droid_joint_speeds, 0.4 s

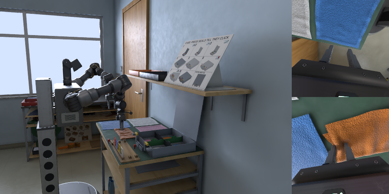R joints 110 -5 -123 100 -57 15 16, 463 -24 800, -1 -7 -100, -5 -100 7, 26. L joints 127 33 -121 122 -66 21 -97, 451 239 932, 0 0 -100, -100 5 0, 45. Torso joints 616. Base. Camera -53 -1699 1381, 40 90 -17, 92 -40 1

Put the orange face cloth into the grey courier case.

[0.01, -0.01, -0.01, 0.00, -0.02, 0.01, 0.00, 0.80, 0.00, 0.00, 0.00, 0.00, 0.00, 0.00, 0.00, 0.59, 0.000, 0.000, 0.000, 0.000]
